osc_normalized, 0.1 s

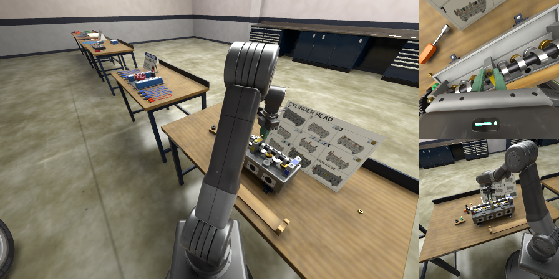R 522 -297 199, 1 0 -100, -97 -25 -1, 21. Base. Camera -84 -3 703, 75 -1 -66, -2 -100 0

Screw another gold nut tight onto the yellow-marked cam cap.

[-0.002, -0.002, 0.000, 0.001, 0.002, 0.008, 1.00, 0.000, 0.000, 0.000]
